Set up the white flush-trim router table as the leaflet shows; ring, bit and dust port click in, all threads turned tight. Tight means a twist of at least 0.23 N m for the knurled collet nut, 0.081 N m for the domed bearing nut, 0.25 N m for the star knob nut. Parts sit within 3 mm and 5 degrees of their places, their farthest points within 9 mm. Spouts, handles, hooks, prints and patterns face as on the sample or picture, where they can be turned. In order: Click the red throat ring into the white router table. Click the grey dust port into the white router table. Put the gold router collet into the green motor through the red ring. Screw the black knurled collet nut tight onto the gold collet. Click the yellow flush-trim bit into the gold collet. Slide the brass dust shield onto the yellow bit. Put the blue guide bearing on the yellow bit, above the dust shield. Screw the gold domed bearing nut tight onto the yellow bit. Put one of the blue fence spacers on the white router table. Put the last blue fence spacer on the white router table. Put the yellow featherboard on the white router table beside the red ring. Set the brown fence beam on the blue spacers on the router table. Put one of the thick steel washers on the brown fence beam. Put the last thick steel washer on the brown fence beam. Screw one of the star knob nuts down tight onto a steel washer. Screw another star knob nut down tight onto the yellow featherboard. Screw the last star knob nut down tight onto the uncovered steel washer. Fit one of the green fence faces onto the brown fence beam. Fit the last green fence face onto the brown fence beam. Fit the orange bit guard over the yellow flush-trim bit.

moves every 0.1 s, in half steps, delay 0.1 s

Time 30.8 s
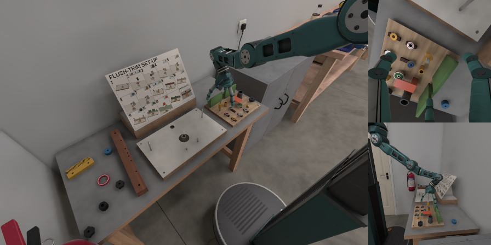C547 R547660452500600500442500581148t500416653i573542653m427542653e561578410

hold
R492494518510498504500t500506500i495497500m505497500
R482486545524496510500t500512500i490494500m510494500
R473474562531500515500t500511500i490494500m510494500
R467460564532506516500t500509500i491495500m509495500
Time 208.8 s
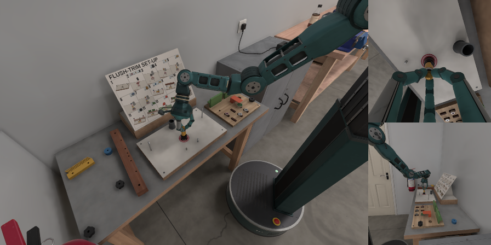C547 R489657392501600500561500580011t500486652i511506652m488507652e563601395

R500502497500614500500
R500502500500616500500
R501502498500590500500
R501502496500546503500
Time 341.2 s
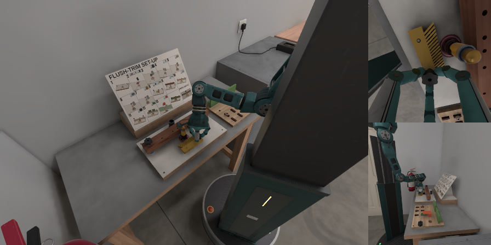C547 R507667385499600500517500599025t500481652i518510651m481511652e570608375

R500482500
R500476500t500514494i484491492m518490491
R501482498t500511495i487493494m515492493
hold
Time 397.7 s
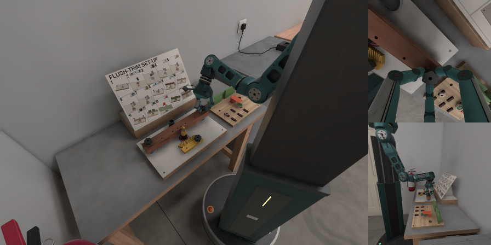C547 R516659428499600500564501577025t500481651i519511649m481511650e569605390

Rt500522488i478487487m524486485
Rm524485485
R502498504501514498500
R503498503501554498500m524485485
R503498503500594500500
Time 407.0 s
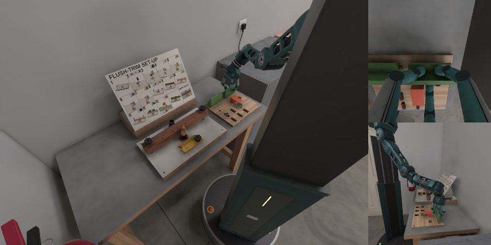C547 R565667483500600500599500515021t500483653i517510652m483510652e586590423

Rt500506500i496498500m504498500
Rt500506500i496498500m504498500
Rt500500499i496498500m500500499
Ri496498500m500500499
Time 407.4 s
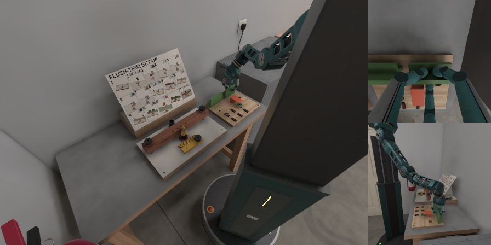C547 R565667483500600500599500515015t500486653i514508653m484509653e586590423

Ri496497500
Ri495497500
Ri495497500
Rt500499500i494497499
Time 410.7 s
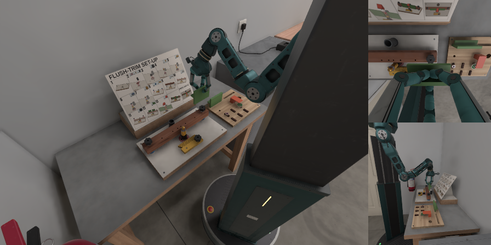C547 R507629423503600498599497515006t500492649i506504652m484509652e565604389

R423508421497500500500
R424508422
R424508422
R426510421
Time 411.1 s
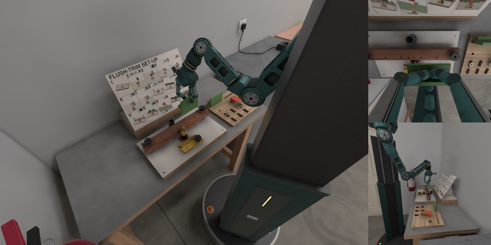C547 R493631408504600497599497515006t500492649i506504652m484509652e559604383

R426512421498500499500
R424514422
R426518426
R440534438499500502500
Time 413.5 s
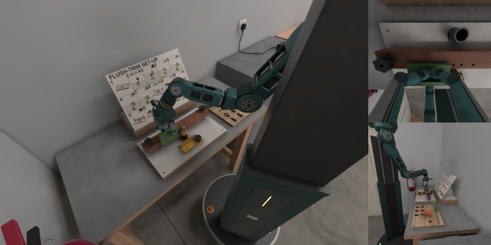C547 R471655385503600497599498515006t500492649i506504652m484509652e551602375

hold
R500504500
R500508500
R500510500
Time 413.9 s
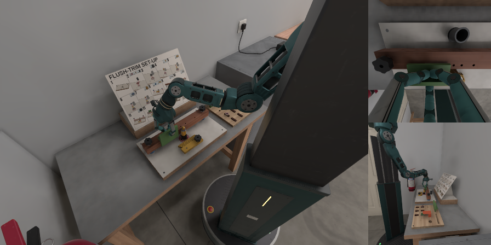C547 R471657385503600497599497515006t500492649i506504652m484509652e551602375

R500510500
hold
hold
Ri483490488
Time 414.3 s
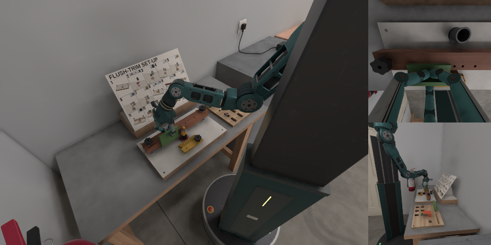C547 R471657385503600497599498515006t500492649i506504652m484509652e551602375

R500502500t500502498i490494492m514492493
R500500500t500492501i504502498m503498498
Rt500485503i514508500m496502500
Rt500485503i515509501m495503500
Rt500490502i514508502m494503501
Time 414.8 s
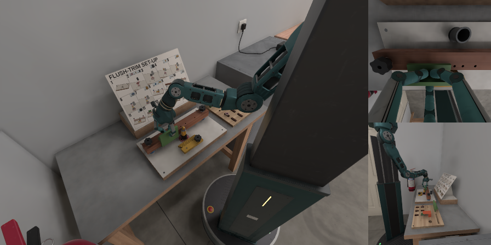C547 R471657385503600497599498515025t500479652i516509651m482511652e551602375

R502498501t500497501i505503501m497502501
R502484501
R502466501
R503446503
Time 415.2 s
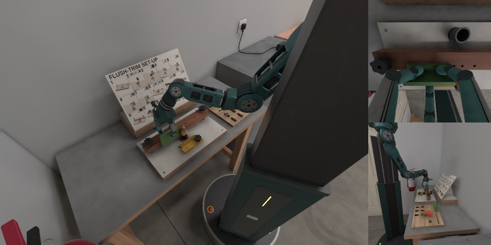C547 R471654385503600497599498515033t500476653i522513652m478513653e551602375

R510436510t500498500i501501500m499501500
R530448535
R553468562500500500500
R568486574
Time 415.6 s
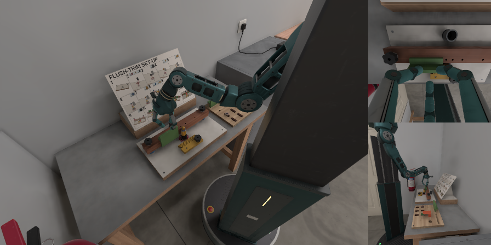C547 R475644390502600497599498515036t500474653i522513652m477513653e554603377

R572494580500500500500
R573498581
R572500583502500501500
R570500581
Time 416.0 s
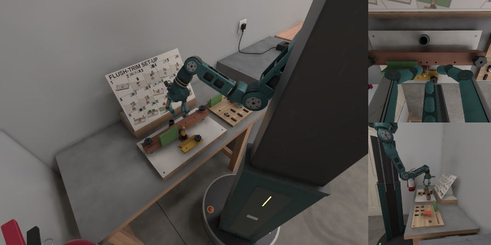C547 R492642409501600498599499515036t500474653i523513652m477513653e563605381

R572500580
R573502581501500498500
R573504581
R572506580503500500500
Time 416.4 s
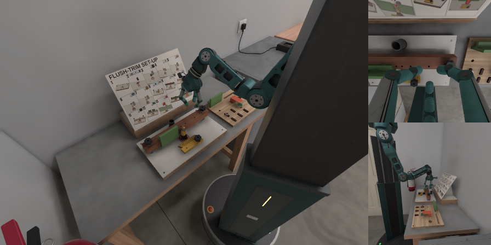C547 R508643426501600498599499515036t500474653i523513652m477513653e569606386

R570510581
R569520580
R569528577
R569534577
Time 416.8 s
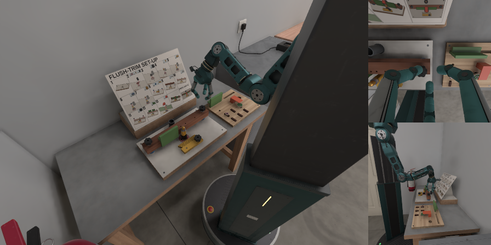C547 R523647443501600499599500515036t500474653i523513652m477513653e573605392

R567536576502500501500
R561534571
R556530561
R543522548
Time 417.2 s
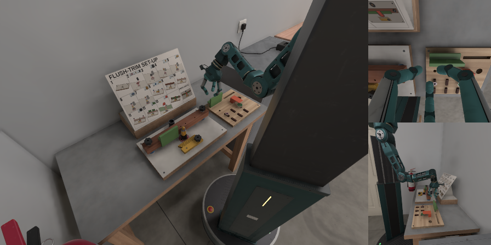C547 R536654458500600499599500515036t500474653i523513652m477513653e576603400

R530516533
R514508517
hold
hold
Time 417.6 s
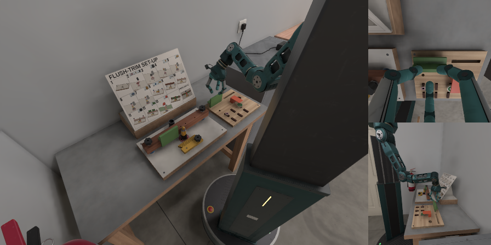C547 R540656463500600499599500515036t500474653i523513652m477513653e577602403

hold
hold
R500514500
R500528500
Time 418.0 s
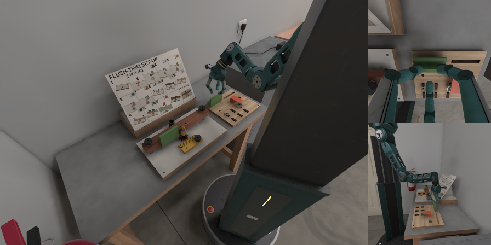C547 R540656463500600500599500515036t500474653i523513652m477513653e577602403

R500540500
R500544500
R500538500
R502526501
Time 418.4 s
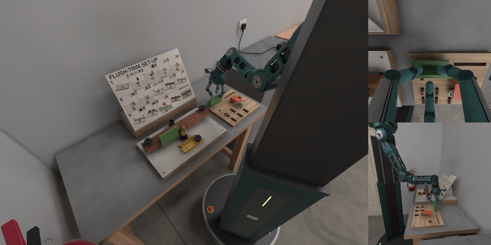C547 R540666462500600499599500515036t500474653i523513652m477513653e577602403

R502512501
R500504500
hold
Rt500505500i496498500m505497500
hold
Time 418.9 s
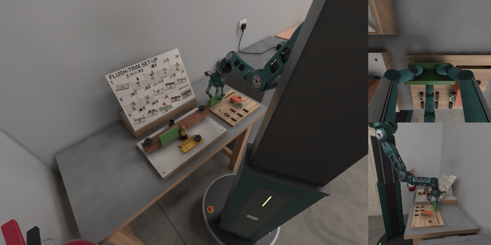C547 R540667463500600499599500515036t500474653i523513652m477513653e577602403

Rt500506500i496498500m505497500
Rt500505500i496498500m505497500
Rt500505500i496498500m505497500
Rt500505500i496498500m505497500
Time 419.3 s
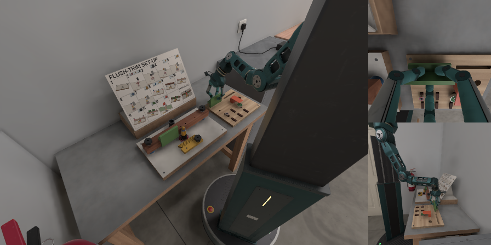C547 R540667463500600500599500515023t500481653i518510652m484509653e577602403

Rt500505500i496498500m505497500
Rt500500499i496498500m501499499
Ri495497500
Ri495497500
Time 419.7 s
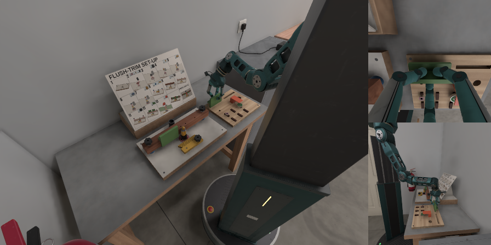C547 R540667463500600500599500515017t500483652i514508653m485509653e577602403

Ri494497499
Ri498499499m502499499
Rt500505498i491495495m509495496
Rt500511495i485491490m517490491
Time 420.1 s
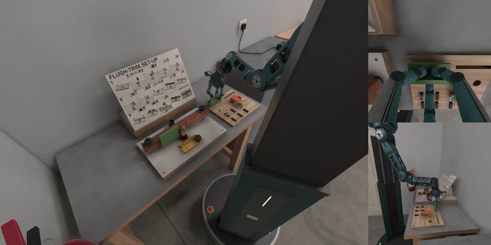C547 R540667463500600500599500515014t500485651i511507653m486508653e577602403

Rt500514493i480489487m521488487
hold
Rt500510495
hold
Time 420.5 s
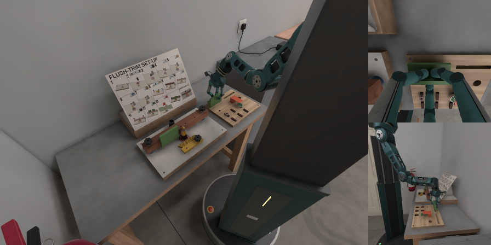C547 R540667463500600499599500515010t500488650i510506652m486508652e577602403

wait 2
R500482500502500501500
R500464500
R497444495
R490430487
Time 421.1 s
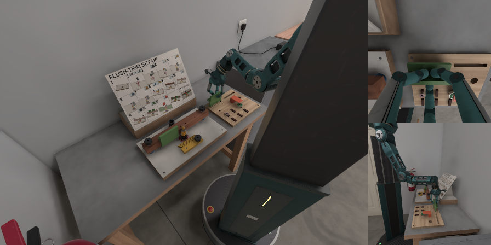C547 R539659462499600500599500515010t500488650i510505652m486508653e577602402

R477422468498500499500
R464420452
R459420443497500497500
R457422439
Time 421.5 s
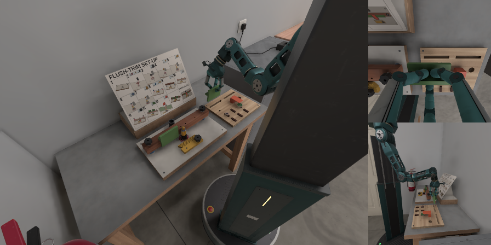C547 R532642452501600499599499515009t500488650i509505652m486508653e575604398

R454428436497500497500
R451436434
R445458426497500497500
R438484415
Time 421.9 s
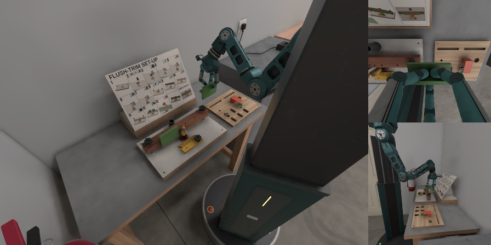C547 R523631439502600499599498515009t500488650i509505652m486508653e571604394

R435500413496500499500
R435508413
R436514414497500500500
R439522416497500497500
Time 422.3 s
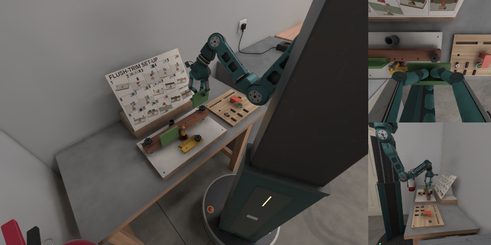C547 R509632421503600497599498515009t500488650i509505652m486508653e567606386

R449538430
R461552447
R477552468
R491542485499500502500
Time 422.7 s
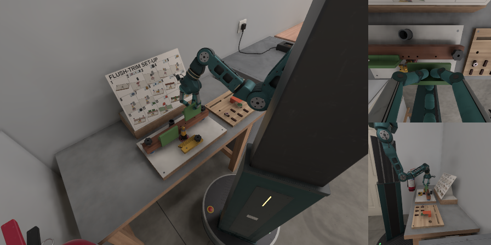C547 R500643408505600496599496515009t500488650i509505652m486508653e567607380

R500522497
R500508500
hold
hold
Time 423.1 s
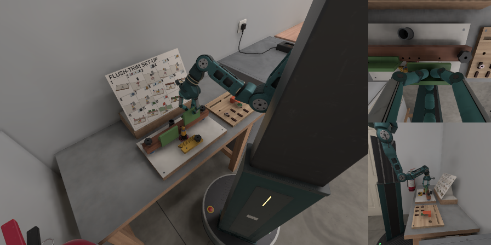C547 R500645408504600495599497515009t500488650i509505652m486508653e568607380

R503508497502500501500
R505516494503498503500
R505524494
R501526498
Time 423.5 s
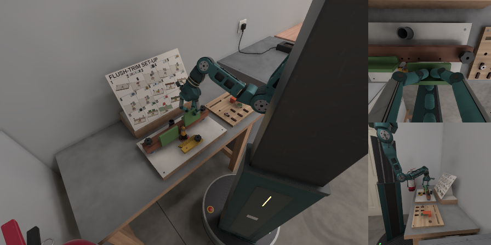C547 R500648407503600497599498516009t500488650i509505652m486508653e570608378

R499526502
R497522503
R499518504
R500514503
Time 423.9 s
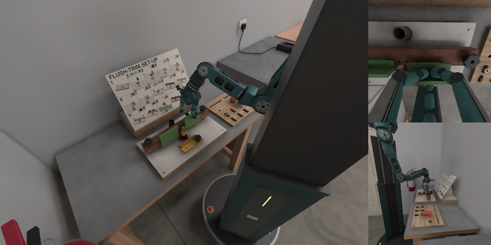C547 R500653408503600496599498516009t500488650i509505652m486508652e570608378

R500512500
R500512500
hold
R500502500
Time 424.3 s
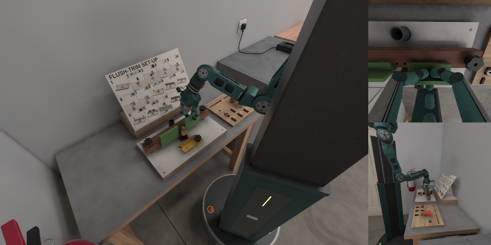C547 R500655408503600496599498516009t500488650i509505652m486508653e571608378

hold
hold
R500504500
R500508500
